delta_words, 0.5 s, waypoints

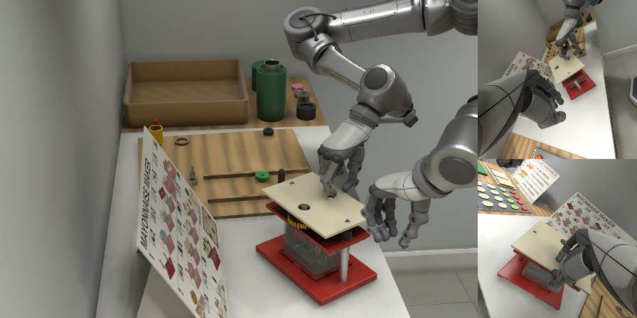R 205 763 1227, -5 99 -12, -80 -11 -59, 9, tips 17 34 123, 18 70 125, 7 49 67, -11 47 60. L 260 677 955, 0 100 -1, 60 0 -80, 14, tips 16 -35 134, 25 -66 135, 6 -66 135, -11 -66 131. Base. Camera 925, 0 49 87, 100 0 0

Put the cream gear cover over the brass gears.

R down 9 tipaway 0 close 9t502531486i508464473m500500500r500499500 L right 0 open 1t500500500i500500500m500500500r500500500 B500500500
